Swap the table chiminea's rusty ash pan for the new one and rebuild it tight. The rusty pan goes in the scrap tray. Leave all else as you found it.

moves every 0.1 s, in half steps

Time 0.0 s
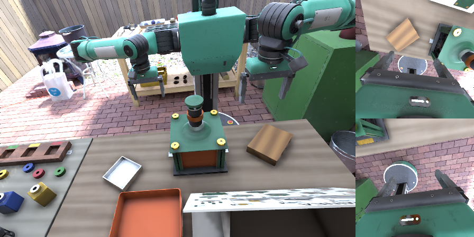C541 R460610408500600501400500499110e384568460 L557590359500600500400500499110e634549410

R502498502 L502498502
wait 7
R502494502 L502496502
R502486502e502488496 L502486502e498490498
R502472502e502472496 L502472502e498476498
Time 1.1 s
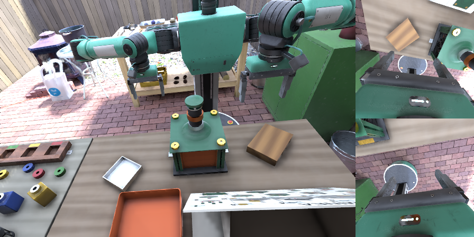C541 R460608408500600501400500499110e384567460 L557588359500600500400500499110e634548410

R502460502e502460496 L502460504e498464498
R502450502e502456496 L504450504e498458500
R502446502e502456496 L504448502e496456500
R502450502e502458496 L502452502e496460498
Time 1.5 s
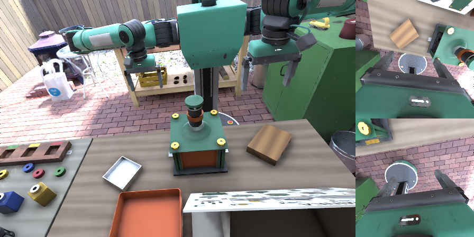C541 R460598408500600500400500499110e384558460 L557578359500600500400500499110e634539411

R502456502e502458496 L502456502e496462498
R502458502e502460496 L502458502e496462498
R502460502e502462496 L502460502e498464498
R502458502e502460496 L502458502e498462498
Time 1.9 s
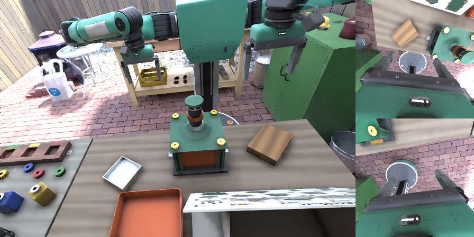C541 R460589408500600501400500499110e384549460 L557569359500600500400500499110e634530411

R502458502e502458496 L502458502e498460498
R502456504e502456496 L502456504e498458498
R502456504e502456496 L502458504e498460498
R502464502e502458496 L504466502e498464498
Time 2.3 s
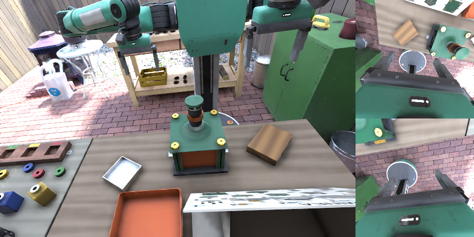C541 R460581408500600501400500499110e384539460 L557561359500600500400500499110e634520411

R504478502e502470496 L504478502e498474498
R504490502 L502490502
hold
hold
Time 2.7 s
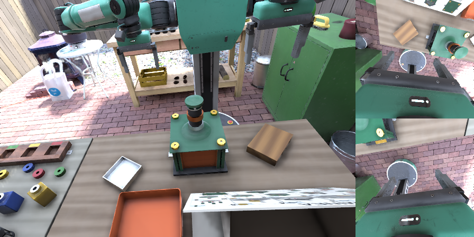C541 R460578408500600501400500499110e384535460 L557558359500600500400500499110e634517411

hold
R502496502
B501499500
B507494499
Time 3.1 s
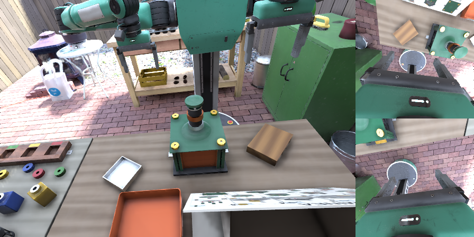C541 R460578408500600500400500499110e384535460 L557558359500600500400500499110e634517410

B518486499
B529477498
B537470497
B542466496
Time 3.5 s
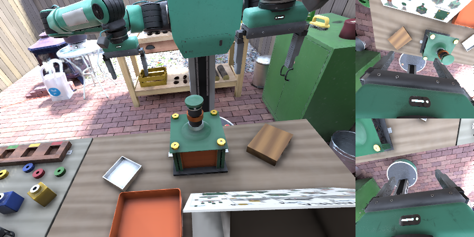C541 R448578394500600501400500499110e375535449 L545558344500600500400500499110e624517398

B546463496
B546463496
B543465497
B537470497
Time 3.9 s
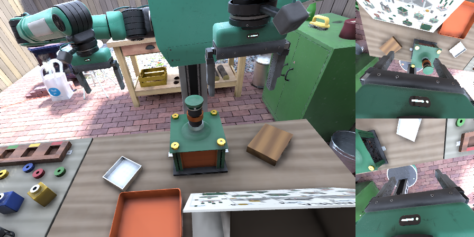C541 R430578375500600501400500501110e358535432 L527558324500600500400500500110e607517377

B530476497
B520484498
B509493499
hold
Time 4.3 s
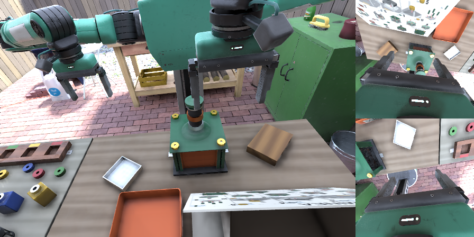C541 R424578369500600501400500501110e350535423 L520558317500600500400500501110e599517368

hold
hold
hold
hold
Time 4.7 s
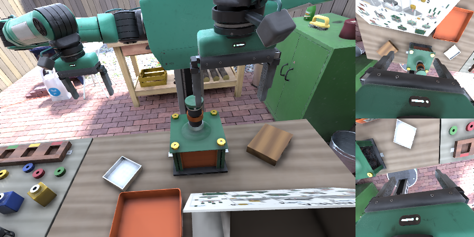C541 R425578369500600501400500501110e350535423 L521558318500600500400500501110e599517368

hold
hold
hold
hold
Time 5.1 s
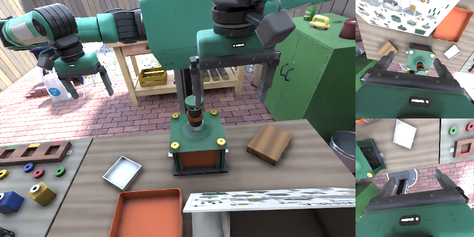C541 R425578369500600500400500501110e350535423 L521558318500600500400500501110e599517368

R508504494500504500460 L498504512500504500462
R516514486500508500460 L491510526500508500500
R527522477500514500460 L487518544500514500500
R537530467500520500460 L482526562500520500500
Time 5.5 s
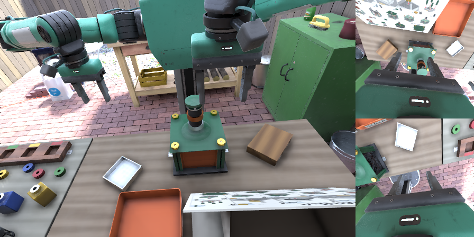C541 R429582365500600501400500509053e352535419 L518561325500600500400500509072e600518368

R547540457500526500474 L476532577500526500500
R556548448498532500500 L471536587500530500500e504510498
R558552444498534500500 L467540591500532502500e498510496
R556550446498532500500 L469540591502532502500e492512494
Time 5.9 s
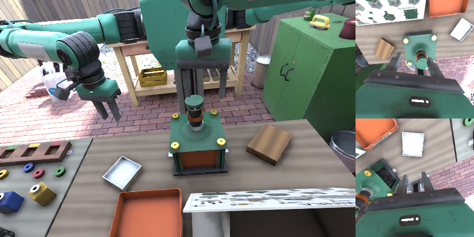C541 R440593353500600501405500532038e360535404 L511570343500600499405500532072e601520367

R549542453498528500500 L474534581502528500500e488516492
R541536463498522500500 L478528569500524500500e488514492
R531524475498516500500 L482520552500518500500
R520514485500510500500 L489512534502510500500
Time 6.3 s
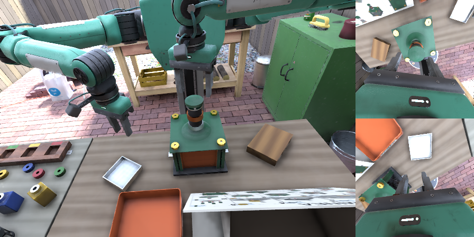C541 R448600346499600500411499547038e368537393 L506576356500600499412501547072e599522366

R510506492500506498500 L495504518502504500500
hold
R500498502498500500500
hold
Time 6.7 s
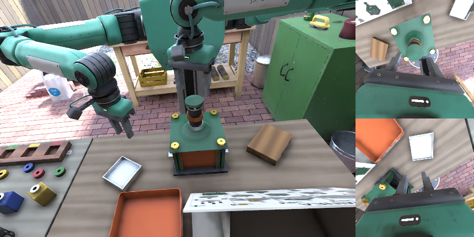C541 R449601345500600500412500548038e369537392 L505576357500600500412500548072e598523365

hold
hold
L502500502
R502496504
L504498504
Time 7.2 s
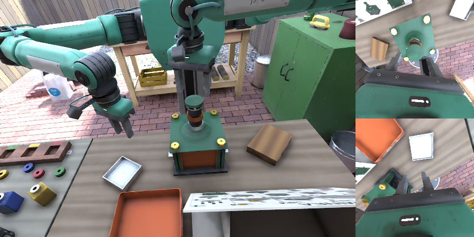C541 R449601345500600500412500548038e369537392 L505577357500600500412500547072e598523365

hold
hold
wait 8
L500508502
L500520502
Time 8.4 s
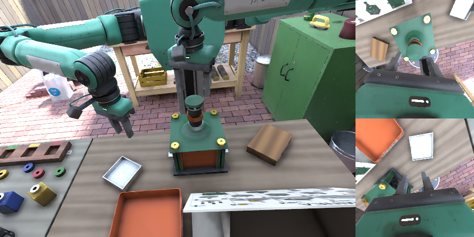C541 R449601345500600500412500548038e369537392 L506577357500600500412500547072e598523365

L500530500
L500534498
L502530500
L502520502
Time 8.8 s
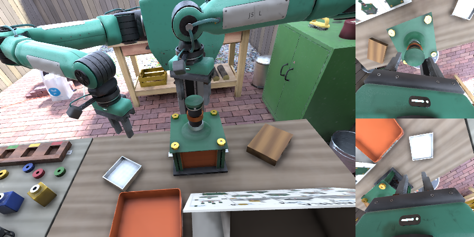C541 R449601345500600500412500548038e369537392 L505584357500600500412500548072e598527364

L502510504
L502502504
L502498502
hold
L502498502500502502460
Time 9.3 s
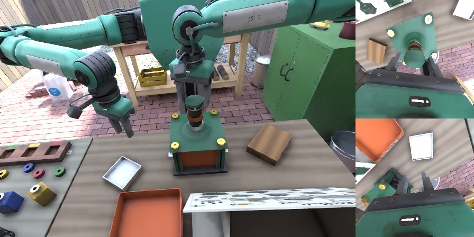C541 R449601345500600500412500548038e369537392 L505586357500600500412500547072e598528364

L502498502500502502460
L502498502500500500460
L500498504500500500490
R502498502 L502498504500500500490
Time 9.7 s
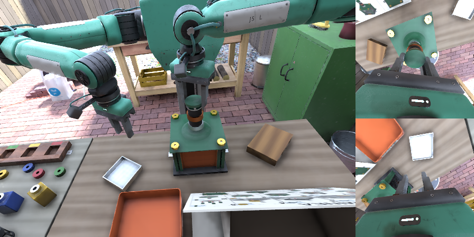C541 R449601345500600500412500548038e369537392 L505586357500600500412499548054e598528364

L502498504500500500490
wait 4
L500490502
R504498502 L500482502
R512498500500504500500 L500474504
